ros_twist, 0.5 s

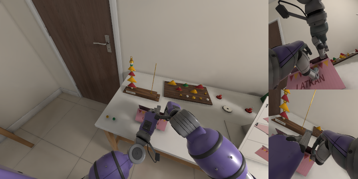R 488 -75 85, 17 14 -98, 98 -13 15, 0, tips 17 37 107, 19 50 108, 7 45 63, -10 44 56. L 475 -37 96, 82 -30 -49, -50 4 -87, 35, tips 16 -11 114, 16 -80 110, 7 -43 74, -10 -40 66. Base. Camera 155 19 566, 70 17 -69, 23 -97 0

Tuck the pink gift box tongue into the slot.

right_twist: {linear: {x: 0.001, y: -0.001, z: 0.000}, angular: {x: 0.00, y: 0.00, z: 0.00}}
right_gripper: {position: 0.000}
right_thumb: {thumb_x: 0.000, thumb_y: 0.000, thumb_z: 0.000}
right_index: {index_x: 0.000, index_y: 0.000, index_z: 0.000}
right_middle: {middle_x: 0.000, middle_y: 0.000, middle_z: 0.000}
right_ring: {ring_x: 0.000, ring_y: 0.000, ring_z: 0.000}
left_twist: {linear: {x: 0.019, y: -0.003, z: -0.015}, angular: {x: 0.00, y: 0.00, z: 0.00}}
left_gripper: {position: 0.035}
left_thumb: {thumb_x: -0.005, thumb_y: 0.001, thumb_z: 0.000}
left_index: {index_x: 0.000, index_y: 0.000, index_z: 0.000}
left_middle: {middle_x: 0.000, middle_y: 0.000, middle_z: 0.000}
left_ring: {ring_x: 0.000, ring_y: 0.000, ring_z: 0.000}
cmd_vel: {linear: {x: 0.000, y: 0.000}, angular: {z: 0.000}}
